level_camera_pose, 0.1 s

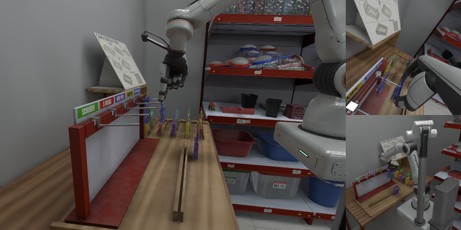R -37 115 805, -18 98 2, 10 0 100, 42, tips 21 23 177, 21 109 178, 9 64 89, -14 60 79, -31 59 72. Base. Camera 356, 1 24 97, 100 -4 0
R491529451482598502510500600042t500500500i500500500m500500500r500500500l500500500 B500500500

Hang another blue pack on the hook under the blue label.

R485530452482598502510500600027t500511499i501489499l501500500
